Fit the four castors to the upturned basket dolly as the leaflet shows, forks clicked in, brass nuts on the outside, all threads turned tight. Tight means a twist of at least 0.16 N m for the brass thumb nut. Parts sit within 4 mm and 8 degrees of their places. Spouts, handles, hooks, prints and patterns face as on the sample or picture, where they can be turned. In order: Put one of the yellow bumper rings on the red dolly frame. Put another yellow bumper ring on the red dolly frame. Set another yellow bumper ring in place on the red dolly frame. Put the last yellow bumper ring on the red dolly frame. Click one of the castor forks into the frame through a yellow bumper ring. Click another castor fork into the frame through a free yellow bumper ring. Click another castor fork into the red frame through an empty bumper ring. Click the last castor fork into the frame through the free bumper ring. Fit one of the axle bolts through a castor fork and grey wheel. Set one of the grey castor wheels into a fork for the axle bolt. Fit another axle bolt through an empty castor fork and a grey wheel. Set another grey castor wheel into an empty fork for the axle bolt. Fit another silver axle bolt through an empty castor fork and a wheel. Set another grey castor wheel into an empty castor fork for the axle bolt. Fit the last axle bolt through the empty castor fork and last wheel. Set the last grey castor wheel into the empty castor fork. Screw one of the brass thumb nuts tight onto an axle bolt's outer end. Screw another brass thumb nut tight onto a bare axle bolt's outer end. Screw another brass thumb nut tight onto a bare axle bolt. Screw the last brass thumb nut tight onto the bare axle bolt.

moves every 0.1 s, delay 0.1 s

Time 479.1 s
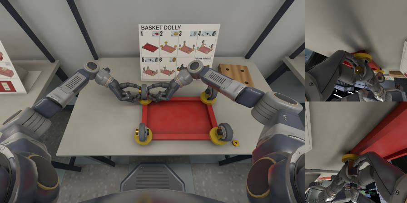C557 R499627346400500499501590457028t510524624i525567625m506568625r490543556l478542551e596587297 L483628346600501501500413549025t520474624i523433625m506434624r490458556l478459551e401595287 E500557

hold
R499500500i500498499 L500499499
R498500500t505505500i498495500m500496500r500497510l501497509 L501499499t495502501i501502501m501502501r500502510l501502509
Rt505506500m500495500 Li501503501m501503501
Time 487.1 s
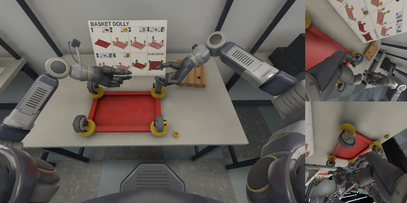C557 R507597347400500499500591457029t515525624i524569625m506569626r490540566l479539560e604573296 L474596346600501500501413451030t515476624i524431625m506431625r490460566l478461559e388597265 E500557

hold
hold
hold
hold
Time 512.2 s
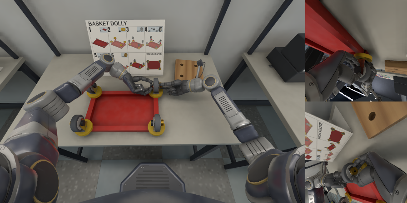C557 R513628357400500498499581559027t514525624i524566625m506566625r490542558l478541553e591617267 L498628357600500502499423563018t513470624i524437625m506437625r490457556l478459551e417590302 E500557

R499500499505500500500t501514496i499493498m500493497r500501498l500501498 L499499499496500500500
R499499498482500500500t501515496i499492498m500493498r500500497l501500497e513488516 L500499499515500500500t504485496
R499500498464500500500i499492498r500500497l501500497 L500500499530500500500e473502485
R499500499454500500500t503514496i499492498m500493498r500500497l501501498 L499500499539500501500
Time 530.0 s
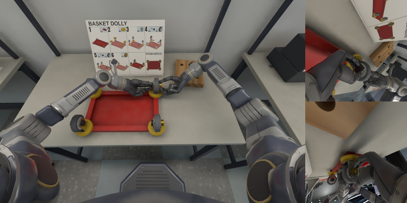C557 R513628357400501499501583444020t515529624i524563624m507565625r490541558l479541552e587596298 L498628356600501501501406467018t517470624i524436625m506438625r490457556l478459551e401599282 E500557

R499499497535500501500t500498500i500502500m500502500 L500499501470499499500
R499500498546500501500e520522465 L500500500461499499500e513480531
R499500500551500501500m500501500 L500500499457500499500m499507498
R498499500552500501500 L500500499456501499500
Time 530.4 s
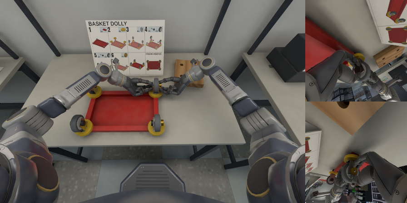C557 R513628356400501499501599486024t516526624i523565624m507566624r490540559l478540553e594602288 L498628357600500502500400503018t513470624i525437625m506436625r490457556l478459551e403594291 E500557

R498498499552500501500e496533454 L500500498456501499500t505484496i498506498
R498498498550500501500t499501500i501499501m500498501r500501507l501499507 L499500498458500499500
R498498499542500500500t500505499i500501500m499500500l501499506 L499499498466500499500
R498499499529500500500t500511497i500498499m499497499r500501504l500500503 L500499498477500500500
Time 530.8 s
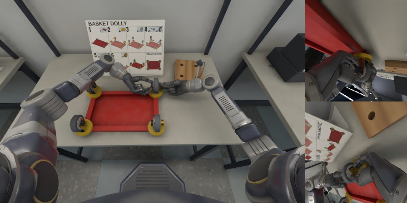C557 R513628357400500499500581558024t515526624i523566625m507566625r491540560l479539554e593616268 L498628357600500501500422563018t514470624i524437625m505437625r490457556l478459551e416589303 E500557

R498500499506500500500r499501498l500501498 L500500498496500500500e506497504
R498501499483500500500t499507499i500499500m500499500e512487516 L500500499514500500500e486498494
R498502499464500500500t499507499m500499500r500500497l500501498 L499501499529500500500
R498502498452500500500t501508498i499499500m500498499r500500498l500501498 L499501499539500500500t503486496m501504499
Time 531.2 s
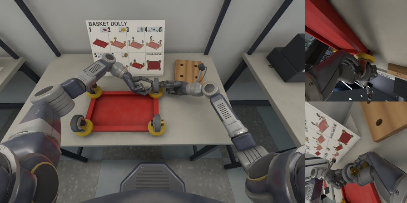C557 R513627357400500499500573568022t515528624i524565624m506565624r490541563l479540556e591618265 L498627357600500501500428570018t515470624i524437625m505437625r490457556l478459551e419588305 E500557

R498501498448500499500t503510498i499497500m500496499r500501498e509464550 L499500499543500501500e469508474
R498500499447500499500t504511498m500495499r500501498l500500498 L500500500543500501500t500484495m501504498
R499500499447500499500t504512497i499496500r500501498 L500500500543500500500e479515471
R498500499449499500500t504515496i499496499m500495498r500501498l500500498 L500499500541499500500
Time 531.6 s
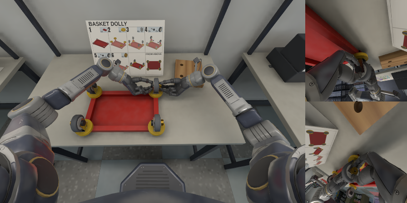C557 R513628357400501500501600502021t514528624i523564625m506564624r490542560l478541554e595605284 L498628357600500500500401516018t517471624i524436625m506438625r490457556l478459551e406592294 E500557

R498500499457499500500t504517495i499495499m500495498r500501498 L500498500534499500500
R498499499468500500500 L500498500525500500500
R498499498482500500500t505519495i499495499m500494498r500500498l500501499 L500498500514500500500t498484495i499508498
R498499498
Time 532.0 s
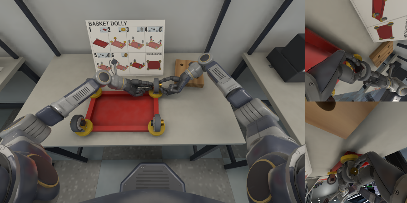C557 R513628357400501499501583444020t514529624i523564625m506564624r490543558l478541552e587596298 L498628356600501500501406466018t517470624i524436625m506437625r490457556l478459551e401600282 E500557

hold
Rt506518494i499494498r500501499l501500499 L500499500
hold
hold
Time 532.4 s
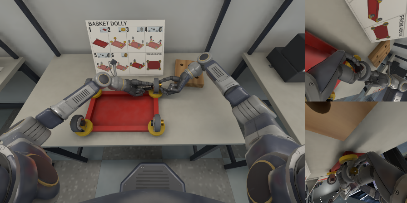C557 R513628357400501499501580440020t514529624i523564625m506564625r490542557l478541552e586596299 L498628356600501501501408462018t516470624i524436625m506437625r490457556l478459551e401600281 E500557

hold
hold
R498500498510500500500t503509498i499497499m500496499e508501495 L500499500491500499500e501492510
R498500498523500500500t499500500i500500501m500499500 L500499500480500499500
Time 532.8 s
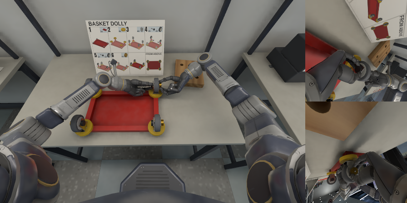C557 R513628357400501499501580440020t515529624i524564625m506564624r490543556l479541551e586596299 L498628356600501501501408462018t516470624i524436625m506437625r490457556l478459551e401600281 E500557

R498501498536500501500t499499500i500501500m500502500 L500500499469500499500
R498501499546499501500t499498500i501502500m500504500 L500500499461500499500t502485496m500508498
R498499500551499501500m500503500e514526460 L500500498457500500500e520481532
R498498499552500501500 L500500498457500500500
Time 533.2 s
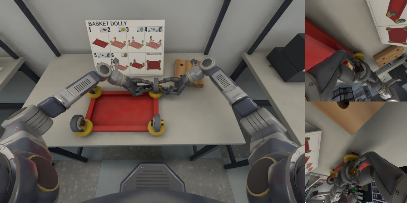C557 R513628356400501499501599486024t516526625i523565624m506565624r490543556l478541551e594602288 L498628357600500501500400504018t512470624i524437625m507436625r490457556l478459551e404594291 E500557

R498498498552500501500t499501499e496533453 L500500498457500499500t505484495i499506498
R498498499550500501500t499502500i500499501m500497501r500497510l500498509 L500499498459500498500
R498498499541500501500i500498501 L500499498466500499500
R498499499529500500500t500500501i500497501 L500499498477500499500
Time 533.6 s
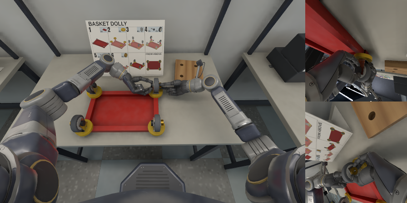C557 R513628357400501499500581558025t515526624i524566625m506566625r490542558l479541552e593616268 L498628357600501501500422563019t512470624i524437625m507436625r490457556l478459551e416589303 E500557

R498500498506500500500t500504499i500501500m500500499e498503497 L500500498496500499500
R497500498483500500500t499508498i500499499m500499499r500500498l501500499 L500500498515500500500t506484495m499507497e486499494
R497500498464500500500t499508498m500498499r500500497l501500497 L500500499530500500500
R498501498453500500500t501509498i499496499m500494498 L500500499539500500500t503489497i499504499m499503499
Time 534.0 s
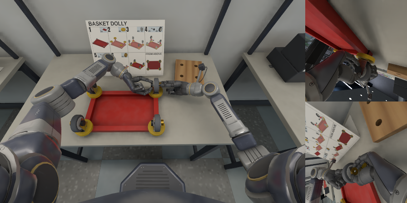C557 R513627357400501499500573568023t516528624i524565625m506566625r490540566l478539560e591618265 L498627357600500501499429570018t514470624i525437625m506437625r490457556l478459551e418588304 E500557

R498501498448500500500t501509498m500493498r500500497l500500497e509465550 L499500499543500501500i499505499e468508475
R498501498446500499500t502510498i499496499r500500497 L499500500544500501500t500487496i499506498m500503499
R498500499447500499500t503512497m499493498l500500498 L500500500543500500500t500486496i499507498m500504499e479515471
R498499499449500500500t503514496r500501498l500501498 L500499500541499500500t500485495m501504498
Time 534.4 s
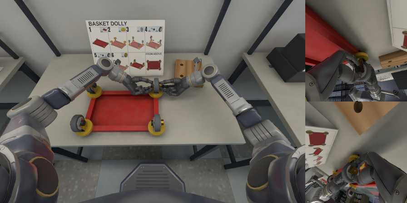C557 R513628357400501500501600502020t515528624i523563624m507564625r490540562l479539556e595604284 L498628356600500500500401516019t517470624i524436625m505437625r490457556l478459551e405592294 E500557

R498498498458500500500t503515496i500496499m499493498r500501498l500501498 L500499500534499500500t499484495i499507498m501505498
R498498498471499500500t502512497i500497499m500495498 L500499500524499500500
R498498498494499501500t501504500i500499500m500498500r500499500l500499500 L500499500504499500500m500505498e499501498
R498499498516500501500t500499500i499501500m500501500r500499501l500499501e511504490 L500499500485500499500e503488514
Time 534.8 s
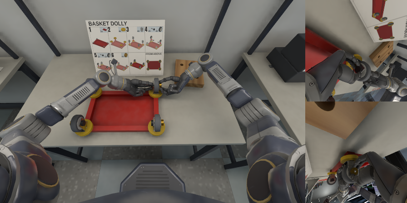C557 R513628357400501499502583445020t515529624i524563624m506564625r491541559l478540554e587596298 L498628356600501501501406466018t516470624i524436625m506437625r490457556l478459551e401599282 E500557

R498499498535500501500t500497500i499502500m500502500 L500499500470500499500
R498500499546500501500r500500501 L500500500461500499500
R499499499551500501500e514528459 L500500499457500499500
R499498500553500501500i501501500 L500500499456500500500
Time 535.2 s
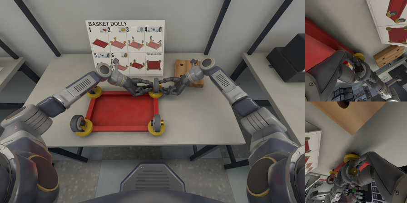C557 R513628356400500499501599485025t516525624i522565624m506565624r491540560l478539555e594602288 L498628357600500501500400503018t513470624i524437625m506436625r490457556l478459551e403593291 E500557

R498498500553500501500e496533454 L500500498457500500500t504484495m500507498e531487530
R498498499550500500500t500505500i501499501m500498501r499500506l501500505 L499500498459500499500
R498498499541500500500m500498501 L499500498466500499500
R498499499529500500500i500498501 L500499498476500499500
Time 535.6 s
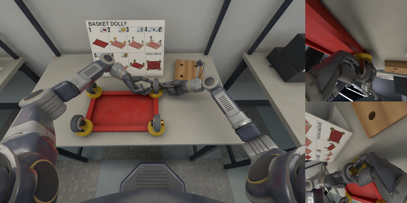C557 R513628357400501499500581558024t515526624i523566624m506566625r490540562l479539556e593615268 L498628357600501501500422562018t513470624i524437625m506436625r490457556l478459551e415588303 E500557

R498500498506500500500t499504499i500501500 L500499499496500499500
R497500498483500500500t498511497i500498499m500497498r500501498l500500498e512488516 L500500499515500500500t506484495
R497500498465500500500t499517495i499495498m500493497r500500497 L499500499530500500500e472501485
R498501498453500500500t501517495i499494498l501500497 L499500499538500500500
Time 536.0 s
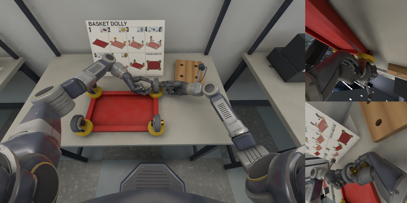C557 R513627357400501499500573568022t516528624i523565625m506565625r490540566l479539559e591618265 L498628357600500501500428570018t514470624i524437625m506437625r490457556l478459551e418588304 E500557

R498501498448500500500t503516495i499494498m499490497r500500497l501500497 L499500499542499500500
R498501498447500499500r500500497e498466550 L499500500543499500500e473511473
R498501498447500499500i499495499m499491497l500500498 L499499500543500501500t500483495m500504498
R498500498449500500500r500500497l500500498 L500499501542499501500
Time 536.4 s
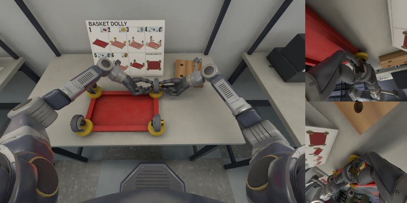C557 R513628357400501500501600502019t516529624i523563624m506564624r490540562l479539556e595604284 L498628356600500501500401516018t517471624i524437625m506438625r490457556l478459551e405592294 E500557

R498499498458499500500 L500499501535499500500
R498498498471499500500t502513496i500497499m500494498e481484525 L500498500524499499500e496513483
R498498498492500501500t501504499i500499499m500498499r500500501 L500499500505500499500t499484495
R498498498512500501500t500499500i500501500m500501500l500500501 L500499500488500500500
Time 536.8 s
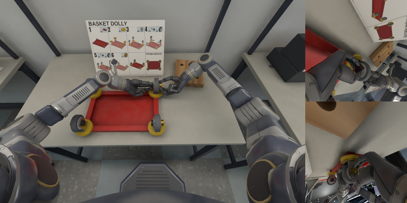C557 R513628357400501499502583445019t516529624i523563624m506564624r490540559l479540554e587595298 L498628356600500501501406466018t517470624i524436625m506437625r490457556l478459551e400598282 E500557

R499499498528500501500t500497500i500502500m500502500 L500499500476500500500
R499499498538500501500r500500501 L500500500468500499500
R499499499543500500500e516520467 L500500499464500499500
R499499500544500500500 L500500499464500499500
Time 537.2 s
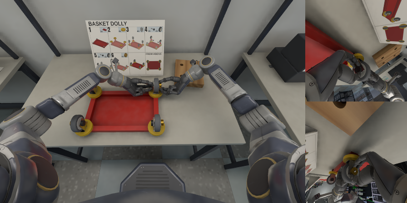C557 R513628356400500499501597477024t517526624i523565624m506566624r490540561l478540555e593601290 L498628357600500501500400495018t513470624i525437625m506436625r490457556l478459551e402594289 E500557

R499499500543500501500 L500500499464500500500e522487526
R499499499541500501500t499500500i500500501m500498501r500500505l500499505 L499500498466500500500
R498499499534500500500i500499501e494521471 L499500498472500499500
R498498499524500500500t499503499i500502500m500501500r500501504 L499500498480500499500
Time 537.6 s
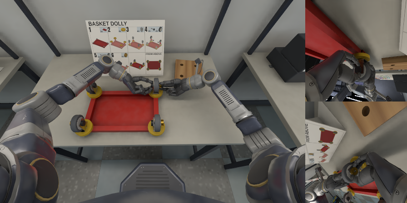C557 R513628357400501499500595532025t516526624i523566624m506566624r490540561l478539555e595611274 L498628357600501501500409541018t513470624i525437625m506436625r490457556l478459551e411589300 E500557

R498498499506500501500t500510498i500499499m500499499r500501499l501501499 L499500498495500500500t504484495m500507498
R498499498489500501500t501516496i500495499m500495498r500500497l501501497 L500499498509500500500
R498500499477500500500t501515496i500494499m499493498r500500497 L499499499519500500500
R498500499470500500500i499494499m499492498r500500497l501500497 L499500499525500500500e482503486
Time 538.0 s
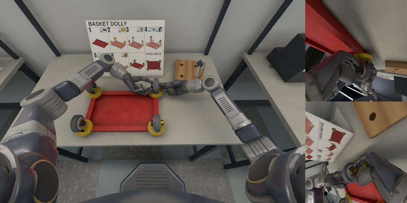C557 R513628357400500499500585553022t515529624i523566624m506566624r490540565l479539558e594614270 L498628357600501501500419558018t514470624i525437625m506436625r490457556l478459551e413589301 E500557

R498501498466500500500t503514496m499491497r500500497 L499500499528500500500
R498501498465500500500i499495499l500500498e499476534 L499500500528500500500
R498500498465499500500t503515496r500500497l500500498 L499500500528499500500
R498500498466499500500l500500498 L500499500527499500500e487510482
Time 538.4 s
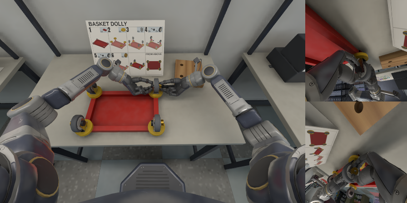C557 R513628357400500500500600507020t515529624i523563624m506565624r490540561l479539555e596605283 L498628356600500500500402520018t516470624i524437625m506437625r490457556l478459551e406591294 E500557

R498499498472500500500 L500499500523500500500
R498499498479500500500r500501498l500501498 L500499500517500500500
R498499498488499500500
R498499498495499500500 L500499500503499499500t499484495m500504499
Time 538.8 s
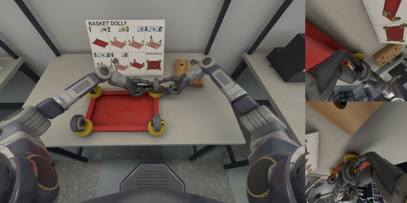C557 R513628357400500500501594467019t514529624i523563624m506564624r490540558l479540553e592599292 L498628356600501500501401486018t517470624i524437625m506438625r490457556l478459551e401595287 E500557

Rt504515496r499501499l500501499
hold
hold
Rr500502499l500501500
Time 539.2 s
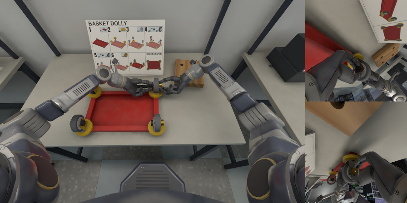C557 R513628357400501499501593464019t514529624i523563624m506565624r490541557l478541551e591598293 L498628356600500501500401483018t517470624i524436625m506438625r490457556l478459551e401595286 E500557

Lt497484495
hold
hold
Rt505516496
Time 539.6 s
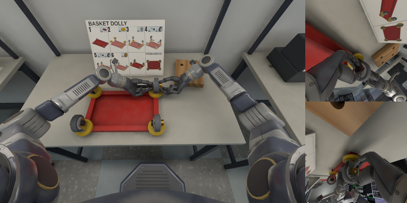C557 R513628357400501499501593464019t514529624i523563624m506565624r490543556l478542551e591598293 L498628356600500501500401483018t516470624i524436625m506438625r490457556l478459551e401595286 E500557

Rt503508498i500498499m500496499 Lt499492498i499504499m500502499
Rt499500500i500499500m500499500 Lt501500500i500501500m500501500
Rt500498500i500502500m500502500 Lt500502500i500498500m500498500
Rt500498500i500503500m500503500 Lt500502500i500497500m500497500
L500499500t499502500i500496500m500496500
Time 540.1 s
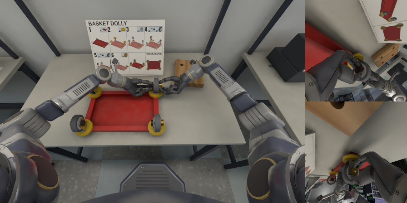C557 R513628357400501499501593464021t513528624i524563624m506565625r490543556l478542551e591598293 L498628356600500501500401483020t517472624i524436625m505438625r490457556l478459551e401595286 E500557

hold
Lm500498500
Lt500501500
R499499498507500500500i500502501m500502501 L500499499501500500500i500499500
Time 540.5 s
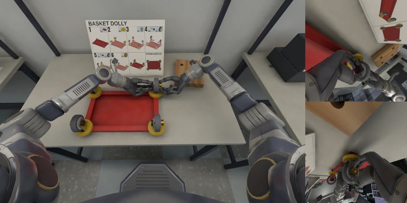C557 R513628357400501499501593464024t514527624i524565624m506566624r490543556l478542551e591598293 L498627357600500501500401483026t516474624i524433625m505434625r490457556l478459551e401595286 E500557

R499499498520500500500 L500499499504500500500
R499499499530500501500i500502501e511513477 L500499498507500500500
R499499499534500501500i500502501 L500499498508500500500
R498499499534500500500 L500500499508500500500
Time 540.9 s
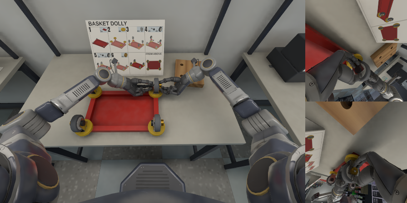C557 R513628357400501499501599489025t514526624i523566625m506567625r490543556l478542551e595602287 L498627357600500501500403478027t516474624i524432625m505433625r490457556l478459551e401596285 E500557

R498499500534500500500 L500500500508500500500
R498499500534500501500e497522471 L500499500507500500500
R498499499534500501500m500499500 L500499499507500500500i501500500
R498499499527500501500i501500500 L500499499506500500500e499501498
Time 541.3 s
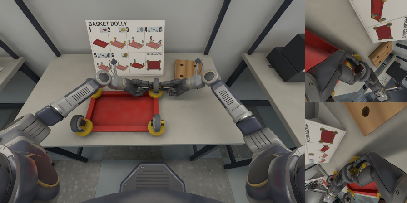C557 R513628357400501499501592539026t514526624i523567625m506568625r490543556l478542551e595611274 L498628357600500501501406467027t516474624i524432625m505433625r490457556l478459551e400599283 E500557

R498499499513500500500
Ri501499500
Ri500499499 L500500499
Ri500499499 Li499500500
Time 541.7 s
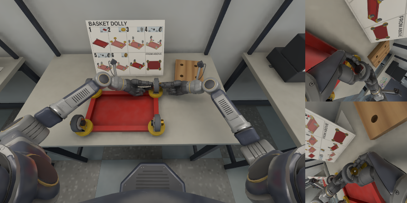C557 R513628357400501500501580560026t514526624i524567625m506567625r490543556l478542551e593616268 L498627357600500501501408462027t516474624i525432625m505433625r490457556l478459551e400599282 E500557

hold
Ri500499500
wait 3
L500500499
R499500498500500501500t501503500i500499501m500497500r500497510l501497509 L500500499500501500500t499496500i500502501m501503501r500503510l501502509
Rt501504500m500496500 Lt499495500i500503501m501504501
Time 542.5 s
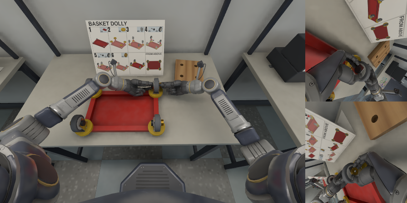C557 R513628357400501500501580560025t514526624i523565624m506567625r490543556l478542551e593616267 L498628357600500501501408462027t516474624i524432625m505433625r490457556l478459551e400599282 E500557

Rt501499501i500498501 Lt499495500m501504500
Ri500496500m500499500 Lt499500500i500505500m500506500
Ri500495500m500501500 Li500506500m500501500
Ri500494500 Li500507499
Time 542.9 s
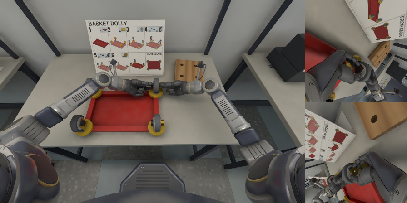C557 R513628357400501500501580561024t515526625i524564626m506565625r490540566l479539560e593616267 L498628357600500500501408462022t515473625i524436626m506436626r490460566l479461559e400599282 E500557

Li500506499m500500499
R497499498t500504499i500498499 Lt501491498i499504499m500505498
Rt501515496i499493497m500494498r500500499l500500498 Lt502479494i498508497m500511496r500500498l500500498
Rt502526491i498488495m500489496r500500497 Lt503469489i497513495m499515494r500500497
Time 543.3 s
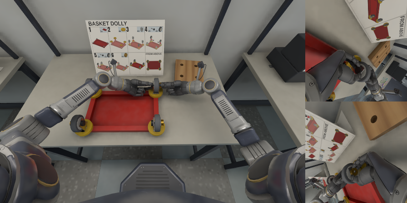C557 R513628357400501500501580560023t515526625i524562626m506566625r490540566l479539560e593616267 L498628357600500501501408462020t515473625i524439626m506437625r490460566l479461559e400599282 E500557

R498499498497499500500t503532488i497483494m499486495l501500497 Lt504468487i497515494m499516493l501500497
R498500498485499500500m499487495r500500497 Li497516494r500500497
R498500498472500500500r500500497l501501497 Lt503470488m500517493r500500497l501500498
R498500498466500500500m500487494e508476533 Ll500500498
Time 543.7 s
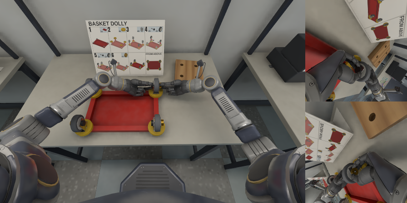C557 R513628357400501500501587548018t514529624i524561625m506564625r490540562l479539557e594614269 L498628357600500501501408462017t517470624i524439625m506437625r490460562l479461556e400599282 E500557

R498500497465499500500t506530488r500500497l500500498 Lr500500497l500500498
R498500497465499500500i498486495m500486494r500500497l500500498
R498500496464500500500 L501499499t499470488m499515493r500499497l500499498
R498499496464500500500t511530488m499485493r500501497l500501498e490479531
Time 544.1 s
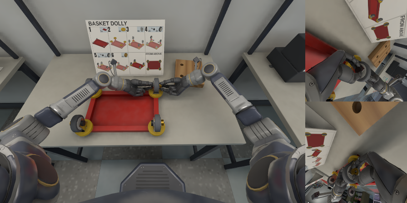C557 R513628357400501500501600500017t509530624i524559625m507565625r490540559l479540554e596605282 L498628356600500500500407462017t519471624i524439625m507439625r490460559l479461554e400599282 E500557

R498499496466499501500e487480529
R498499496478499501500t514529489m499484493l500501498 Lt497470487r500499498l500499498
R498498496t516529488m499484493r500501499
hold
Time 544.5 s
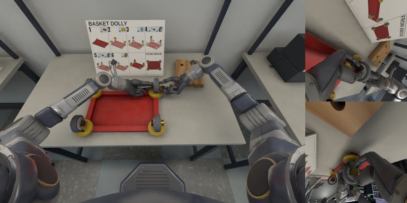C558 R513628357400501500501593464016t507530623i525558625m507565625r490541557l478541552e592598292 L498628356600500500500407462017t519471624i524439625m506439625r490459557l479459552e400599281 E500557

Rt518530488r499502499l500501499 Lt495470487r499498499l500499499
hold
Rt514523492i497491496m499488495r500501500 Lt496477492i498512496m500511495r500499500
Rt504508498i499497499m500496499r500499500 Lt498492498i499504499m500504499r500501500l500501500
